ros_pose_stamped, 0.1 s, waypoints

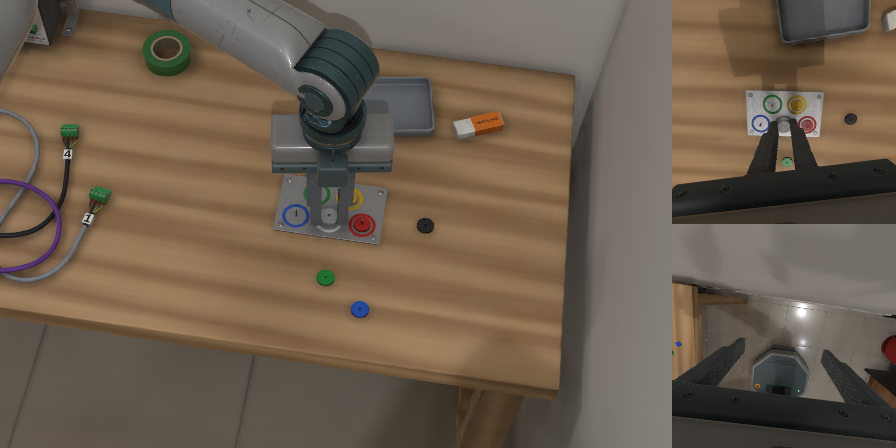R 634 53 295, 0 0 -100, 0 -100 0, 128. L 435 572 23, 0 0 -100, 98 17 0, 20. Camera 516 -110 1152, -5 51 -86, 99 15 3
right_pose: {position: {x: 0.6337, y: 0.0529, z: 0.2954}, orientation: {x: 1.000, y: 0.000, z: -0.001, w: 0.001}}
right_gripper: {position: 0.1280}
left_pose: {position: {x: 0.4352, y: 0.5721, z: 0.0234}, orientation: {x: 0.643, y: 0.766, z: 0.000, w: 0.001}}
left_gripper: {position: 0.0196}

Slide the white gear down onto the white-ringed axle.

right_pose: {position: {x: 0.6341, y: 0.0528, z: 0.2953}, orientation: {x: 1.000, y: 0.000, z: -0.001, w: 0.000}}
left_pose: {position: {x: 0.4355, y: 0.5719, z: 0.0154}, orientation: {x: 0.643, y: 0.766, z: -0.003, w: 0.001}}
left_gripper: {position: 0.0136}
